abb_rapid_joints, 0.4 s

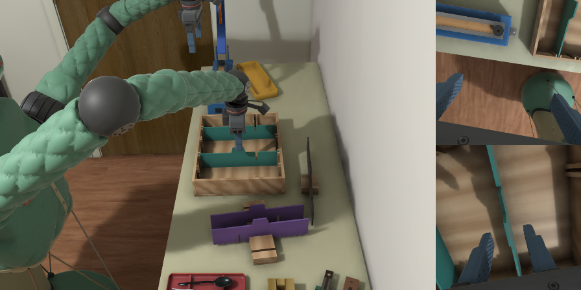R joints 127 -5 -123 86 -46 63 63, 709 262 110, 1 0 -100, 11 -99 0, 38. L joints 150 80 -117 113 111 -115 35, 541 550 320, 0 0 -100, 0 -100 0, 110. Torso joints 464. Camera 863 -846 977, -16 77 -61, 99 14 -8
T_ROB_R: MoveAbsJ [127.3,-5.1,-123.2,86.3,-46.0,63.4,62.9], vmax, fine, tool0;
T_ROB_R: g_MoveTo 38.3;
T_ROB_L: MoveAbsJ [149.6,80.4,-117.4,112.9,111.3,-115.1,34.9], vmax, fine, tool0;
T_ROB_L: g_MoveTo 110.0;
Set_torso [463.8];

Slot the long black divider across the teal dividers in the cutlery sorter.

T_ROB_R: MoveAbsJ [124.8,-2.7,-120.0,81.2,-48.8,69.6,45.2], vmax, fine, tool0;
T_ROB_L: MoveAbsJ [149.6,80.4,-117.4,112.8,111.3,-115.0,34.8], vmax, fine, tool0;
